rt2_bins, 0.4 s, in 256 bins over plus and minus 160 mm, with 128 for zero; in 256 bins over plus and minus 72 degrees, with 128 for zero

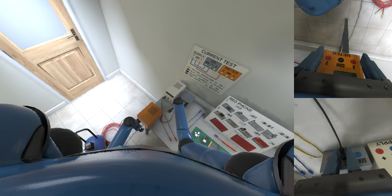R 551 -235 46, 28 -23 -93, 62 78 0, 22. L 330 108 64, 20 -16 -97, 62 78 0, 94. Base. Camera 99 7 906, 52 6 -85, 12 -99 0

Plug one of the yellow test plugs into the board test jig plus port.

0 128 128 128 128 128 128 178 128 128 128 128 128 128 0 128 128 128
